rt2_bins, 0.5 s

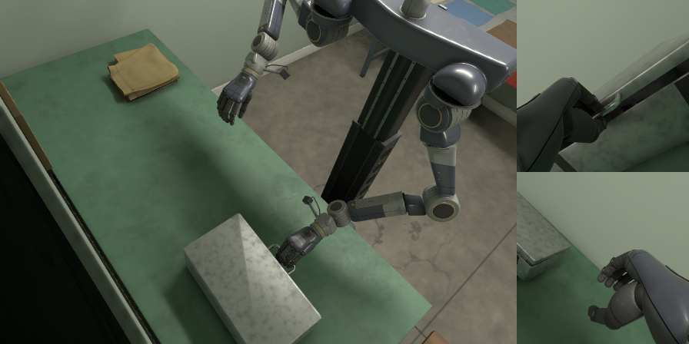R 388 -243 1173, 24 9 -97, 93 26 26, 39, tips 15 20 124, 21 74 125, 4 74 126, -13 74 122, -27 77 109. L 489 145 925, 62 -3 -78, -78 4 -62, 0, tips 12 -50 120, 18 -53 125, 3 -51 124, -12 -46 120, -28 -59 109. Base. Camera 934 405 2041, -43 -41 -80, -77 63 10

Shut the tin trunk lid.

0 128 128 128 128 128 128 152 128 128 128 128 128 128 128 128 128 128 128 128 128 128 128 127 128 124 128 128 128 255 127 136 131 128 124 131 128 126 129 128 128 128 128 128 128 128 128 128
